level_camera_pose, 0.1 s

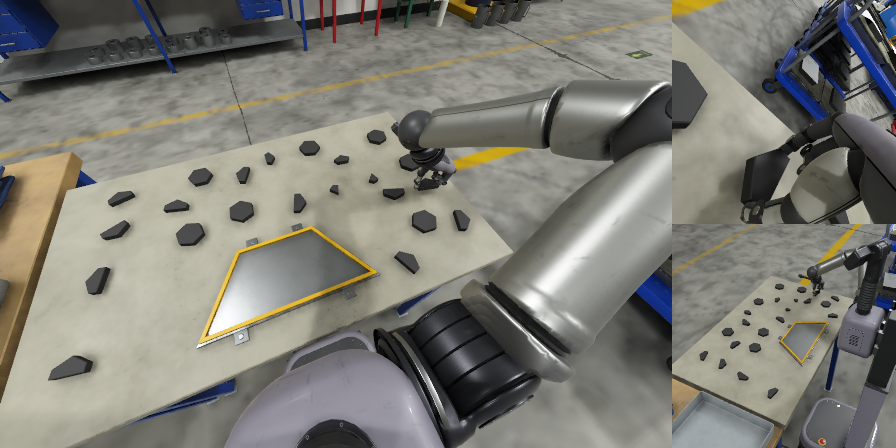R 244 440 401, -1 100 0, 98 1 18, 34, tips 13 6 105, 12 69 105, 5 37 56, -9 34 50. Base. Head -21 58. Camera 471, 0 85 53, 100 0 0
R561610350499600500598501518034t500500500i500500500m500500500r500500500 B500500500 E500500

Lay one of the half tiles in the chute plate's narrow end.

R549604350492600498597508522019t500513499i501487498m500500499r500500499
